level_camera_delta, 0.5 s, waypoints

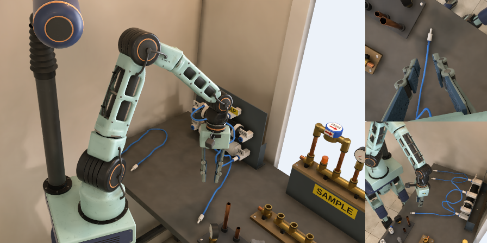R 162 1063 1233, -1 99 -16, -100 0 2, 29. Base. Camera 1226, 4 56 82, 100 -6 0

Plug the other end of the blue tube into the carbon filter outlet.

R484607464502550499500
